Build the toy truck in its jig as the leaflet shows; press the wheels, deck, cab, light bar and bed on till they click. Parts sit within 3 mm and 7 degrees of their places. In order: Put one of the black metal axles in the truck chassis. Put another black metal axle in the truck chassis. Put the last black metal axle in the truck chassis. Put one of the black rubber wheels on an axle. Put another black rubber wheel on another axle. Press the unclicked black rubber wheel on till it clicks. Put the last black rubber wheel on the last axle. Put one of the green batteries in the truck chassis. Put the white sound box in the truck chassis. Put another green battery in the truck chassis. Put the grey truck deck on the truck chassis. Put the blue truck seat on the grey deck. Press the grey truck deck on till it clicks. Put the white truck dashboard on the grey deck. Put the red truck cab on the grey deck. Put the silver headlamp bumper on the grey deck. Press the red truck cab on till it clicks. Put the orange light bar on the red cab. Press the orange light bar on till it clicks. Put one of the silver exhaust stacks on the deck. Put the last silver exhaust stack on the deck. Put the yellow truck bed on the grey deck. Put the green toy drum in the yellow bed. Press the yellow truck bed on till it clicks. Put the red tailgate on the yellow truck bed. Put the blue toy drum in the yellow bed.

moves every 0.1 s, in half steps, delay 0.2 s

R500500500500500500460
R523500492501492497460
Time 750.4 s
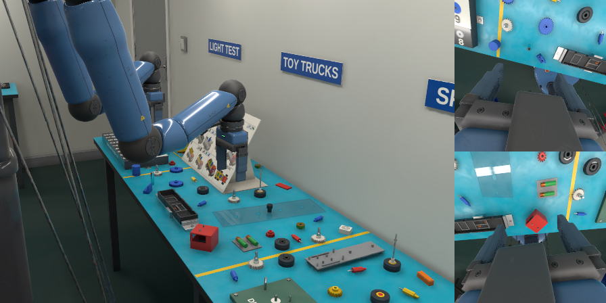C518 R502614557500600500551500414094e450573500 L432607658500600500551500414094e391573595

R558500480502480490460
R583500469501470486500
R595500461499466485460
R596500455498466483473
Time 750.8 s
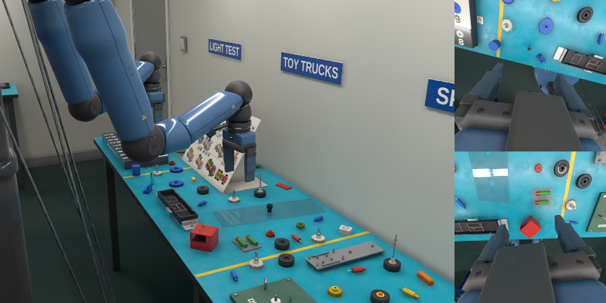C518 R511614554504600501559498420078e451573500 L432607659500600500551500414094e391573595

R593498450495466482500
R589496446493466483500
R587494442491466482500
R586494436487466484500
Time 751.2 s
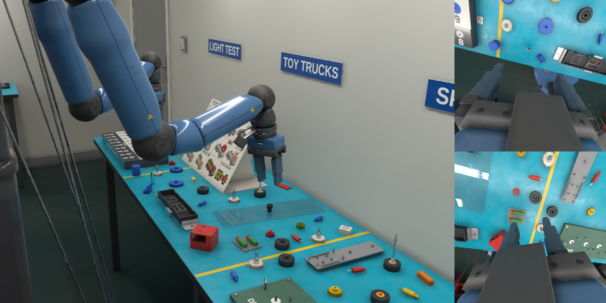C518 R534614543517598501579487441044e459571498 L432607659500600500551500414094e391573595

R581494431485468485500
R578494429485468485500
R573492425484468486500
R569490422480470488500
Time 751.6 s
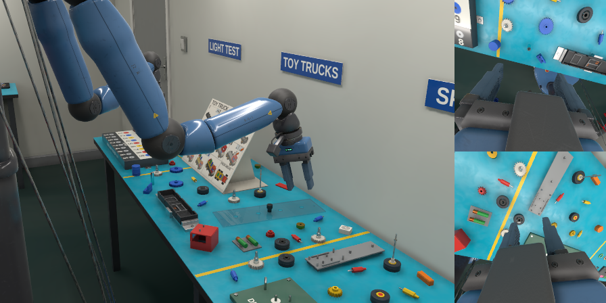C518 R553613528529596497589472465044e465569495 L432607659500600500551500414094e391573595

R564490420480470488500
R560490418478470489500
R557488415476470490500
R553486413475472491500
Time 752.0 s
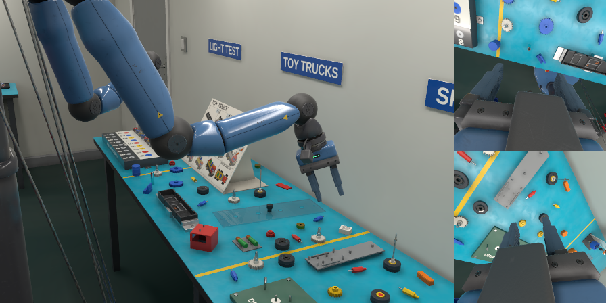C518 R566612512537593492592462488044e468568492 L432607659500600500551500414094e391573595

R550488412474472494500
R547488409473472496500
R541486408473474496500
R537486408471474497500
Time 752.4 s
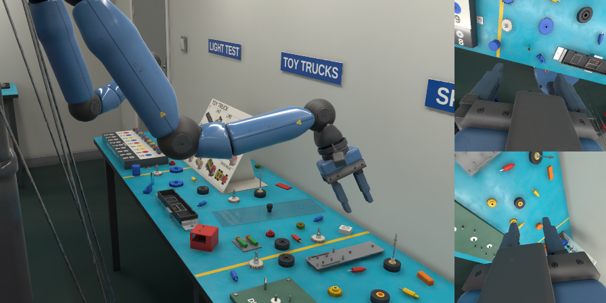C518 R578609492544588483589458516044e473567488 L432607659500600500551500414094e391573595

R532484408470474498500
R530484407470476500500
R526484404470476500500
R521484405470476503500
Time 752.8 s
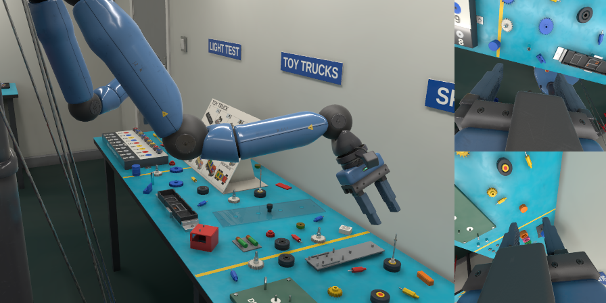C518 R586606472550583474583463542044e477565483 L432607659500600500551500414094e391573595

R518484406469478505500
R515482406469478505500
R511482406469480505500
R505482409470480507500
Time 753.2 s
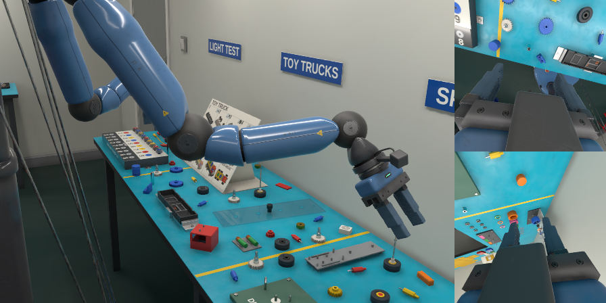C518 R591602448553576464573480566044e480563475 L432607659500600500551500414094e391573595

R503484412471482509500
R502488436479488507500
R499494473490494503500
hold
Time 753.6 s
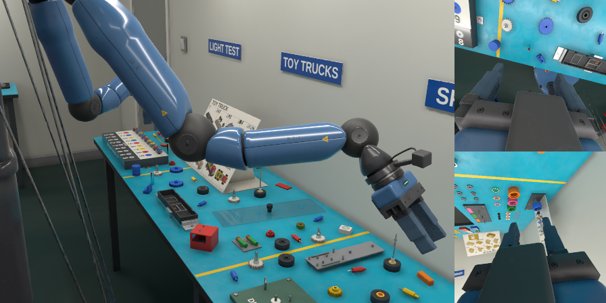C518 R592599431554572456565498576044e481561471 L432607658500600500551500414094e391573595

hold
hold
R500500500
B500500501
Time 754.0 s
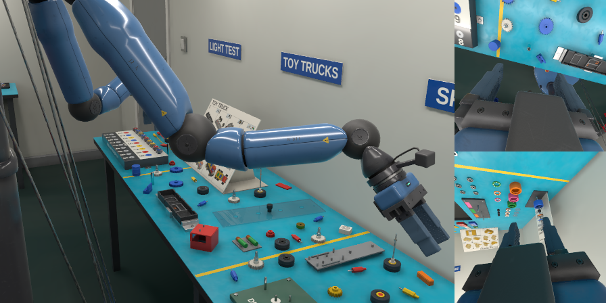C518 R592599429555571455563500577044e482561470 L432607659500600500551500414094e391573595

B499499510
B497498524
B495496540
B494495552
B494494562
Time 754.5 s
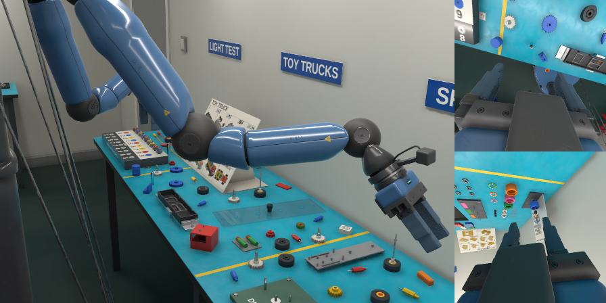C518 R596599438557571458559500580044e484561475 L425607660500600500555500416094e385573594

B493494567
B492493568
B493494564
B494494557
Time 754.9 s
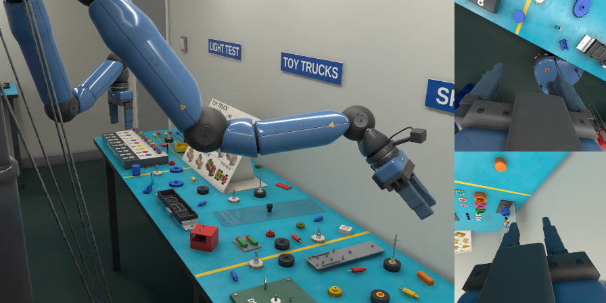C518 R605599471563571468545500589044e488561487 L399607661500600500568500427094e372573590

B495496547
B496497534
B498498518
hold
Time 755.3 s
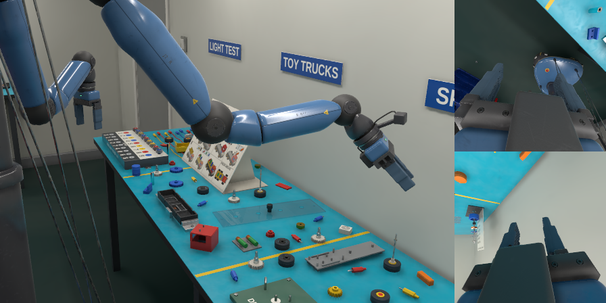C518 R608599507568571480529500596044e490561502 L372607657500600500580500440094e358573582

hold
hold
hold
hold
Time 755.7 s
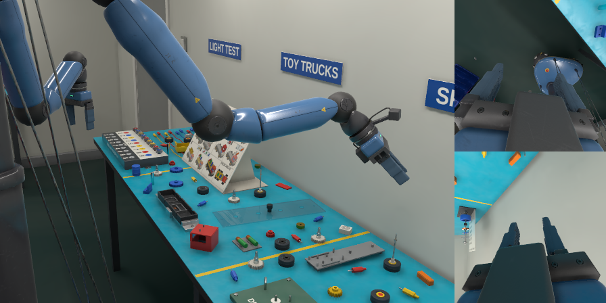C518 R608599514568571482526500597044e491561505 L367607656500600500582500443094e356573581

hold
R500502500 L500502500
R500512500e500512500 L500512500e500512500
R500526500e500528500 L500526500e500528500
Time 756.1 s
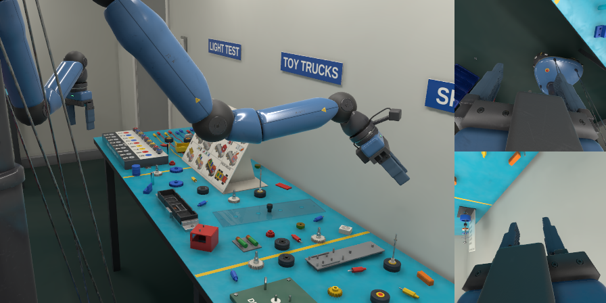C518 R608599514568571482526500597044e491561505 L367607656500600500582500442094e356573581

R500540500e500540500 L500538500e500538500
R500548500e500542500 L500548500e499542498
R500550500e500542500 L500550500e500542496
R500542500e500540500 L499544498e499540498
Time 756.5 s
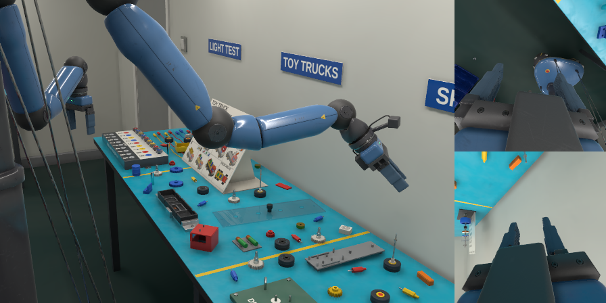C518 R608606513568571482526500597044e491569505 L367614656500600500582500442094e356581580

R500538500e500540500 L499538498e500540500
R500538500e500540500 L500538500e500540500
R500538500e500540500 L500538500e500540500
R500540500e500540500 L500540500e500540500
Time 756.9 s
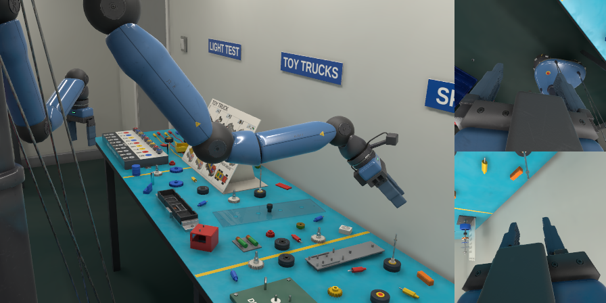C518 R608615514568571482526500597044e491576505 L367623656500600500582500442094e356588580

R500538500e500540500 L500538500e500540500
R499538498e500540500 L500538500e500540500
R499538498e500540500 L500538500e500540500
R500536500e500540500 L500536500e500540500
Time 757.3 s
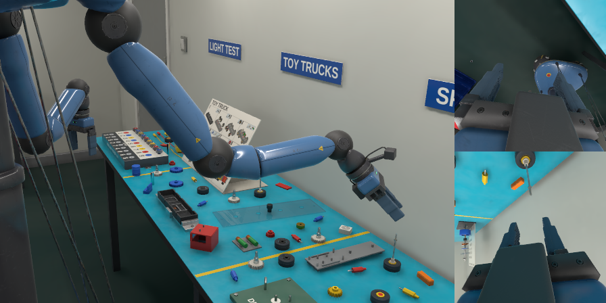C518 R608624514568571482526500597044e491584505 L367632656500600500582500442094e356597580

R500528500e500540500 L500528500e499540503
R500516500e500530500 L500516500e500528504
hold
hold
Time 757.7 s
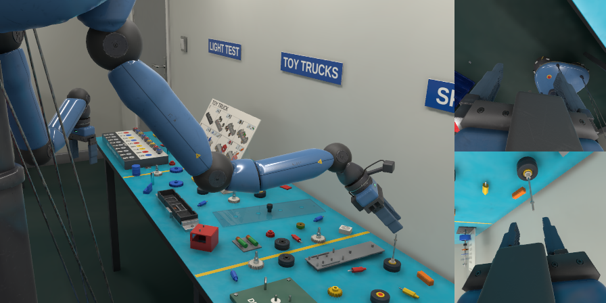C518 R608632513568571482526500597044e491593505 L368640656500600500582500442094e356606581

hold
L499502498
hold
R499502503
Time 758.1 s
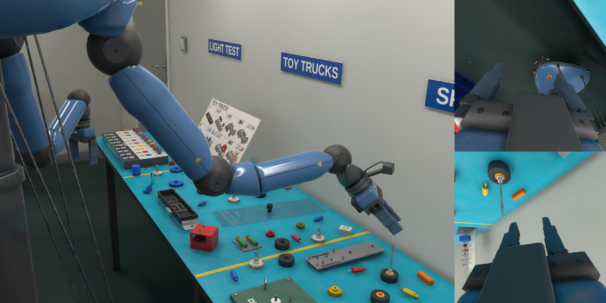C518 R608632513568571482526500597044e491595505 L367640656500600500582500442094e356607581

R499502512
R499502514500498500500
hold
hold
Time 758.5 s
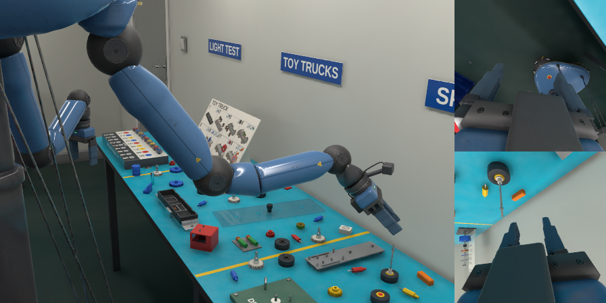C518 R608632515568571482525500597044e491595505 L368640656500600500582500442094e356607581

hold
R489490476
R478484451499498498500
R471496441499500498500
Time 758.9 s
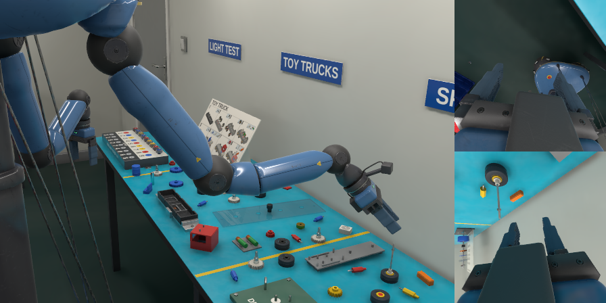C518 R608632515568571483525500597044e491595505 L367640656500600500582500443094e356607581

R472510447501502502500
R482510467501502502500
hold
hold
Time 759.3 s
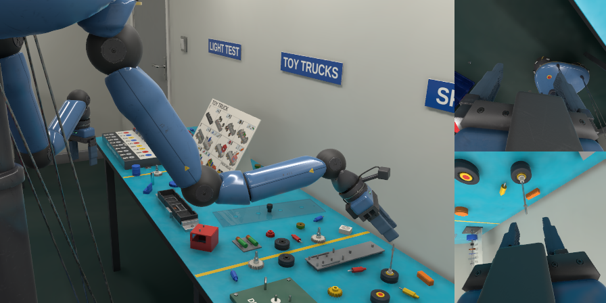C518 R602632503568571482525500597044e484599500 L367640656500600500582500442094e356607581

hold
R501532502500500500473
R501566502
R501580502
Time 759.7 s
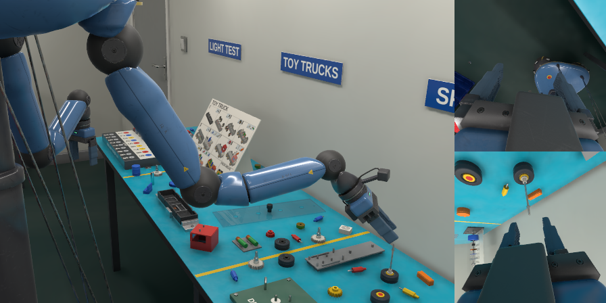C518 R602633503568571482525500597044e483600500 L368640656500600500582500442094e356607581

R501574502
R500558500
R500536500
R499518498
